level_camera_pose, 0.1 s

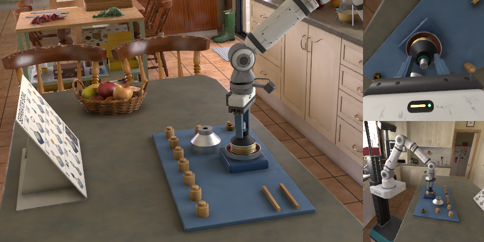R 149 627 1449, 0 100 0, -42 0 -91, 50. Base. Camera 1646, -2 38 93, 100 5 0
R537657612500600500458500409050 B500500500

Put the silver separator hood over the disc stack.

R533652616500600500458500409062
